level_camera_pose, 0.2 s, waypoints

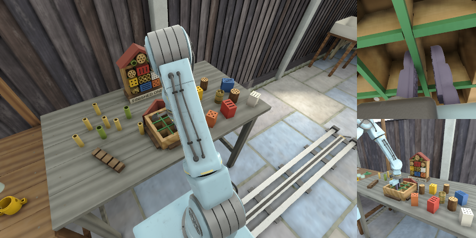R -22 660 565, 0 100 1, 53 1 -85, 16. Base. Camera 716, 0 74 67, 100 0 0
R494665391500600501553501415016 B500500500

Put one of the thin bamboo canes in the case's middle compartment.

R494662392
